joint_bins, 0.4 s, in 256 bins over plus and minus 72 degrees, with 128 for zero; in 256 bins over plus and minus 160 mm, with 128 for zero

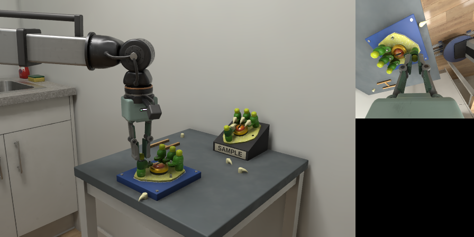R joints 52 87 114 113 0 -86 58, 478 -539 86, 1 0 -100, -94 34 -1, 14. Torso joints 709. Base. Camera 1 -1083 366, 72 64 -27, 67 -74 1

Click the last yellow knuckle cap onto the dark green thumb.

128 127 128 128 128 129 128 20 128 128 128 128
